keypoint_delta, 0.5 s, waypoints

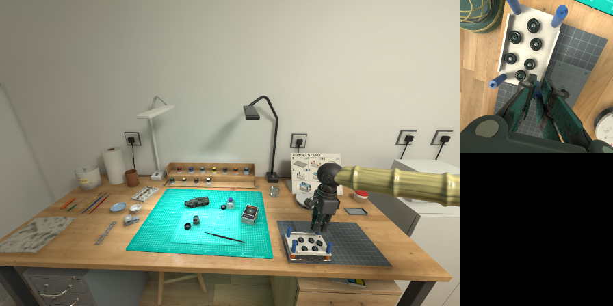R 357 542 551, 0 100 -2, 3 2 100, 11. Base. Camera 646, 0 38 93, 100 0 0

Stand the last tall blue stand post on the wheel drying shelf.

R503501501501501511500501488 B500500500
